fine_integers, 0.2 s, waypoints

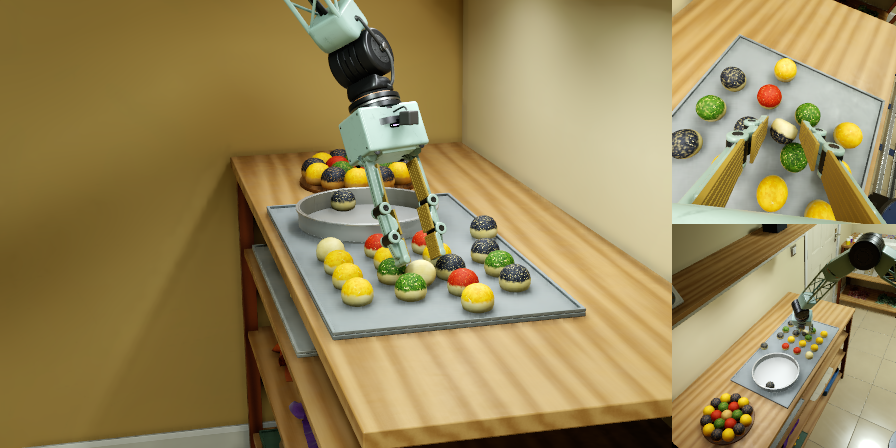R 975 -115 74, 16 -47 -87, -94 -34 1, 56. Base. Camera 521 -1830 630, 18 94 -28, 98 -19 -2
97548,-11458,7430,22693,-15957,6014,5635,0,0,0

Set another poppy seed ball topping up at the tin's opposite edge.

97548,-11458,5430,22721,-15946,6065,5635,-1,-4,0
